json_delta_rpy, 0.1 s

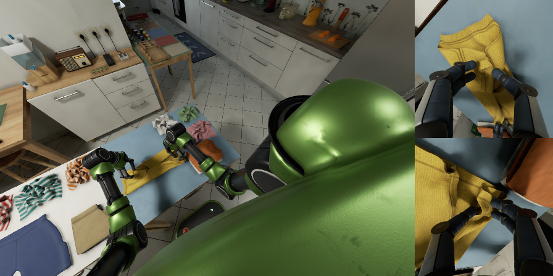R 483 -92 851, -27 2 -96, -80 -55 22, 24, tips 0 -21 146, 12 20 147, -12 20 147. L 541 167 866, -27 0 -96, 81 -54 -23, 27, tips 0 23 146, 12 -22 147, -12 -22 146. Base. Camera 90 -39 1637, 43 -31 -85, -58 -82 0

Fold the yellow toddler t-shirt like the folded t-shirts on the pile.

{"right": {"position": {"x": 0.3, "y": 0.0, "z": 0.9}, "grip": 0.29}, "left": {"position": {"x": 0.4, "y": 0.4, "z": 1.7}, "grip": 0.30}}
